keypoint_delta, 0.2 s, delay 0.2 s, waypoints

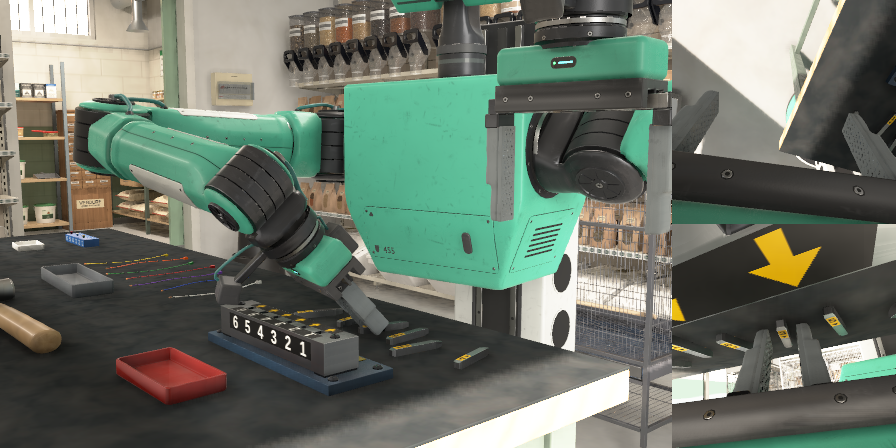R 36 209 813, 61 74 29, -43 -1 90, 23. L 177 58 538, 0 100 0, -73 0 69, 110. Camera 226, 0 12 99, 100 1 0

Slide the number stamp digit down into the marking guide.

R508474501471516511490516471 L500500500500499500500499500
